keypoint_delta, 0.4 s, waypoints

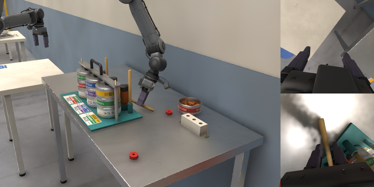R 3 546 1219, -39 90 -17, -23 -28 -93, 32. L -687 403 1884, 0 100 0, 84 0 -55, 94. Base. Camera 583, 0 38 93, 100 0 0

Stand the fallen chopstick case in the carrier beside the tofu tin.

R499502500493491470507509530 L500500500 B500500500
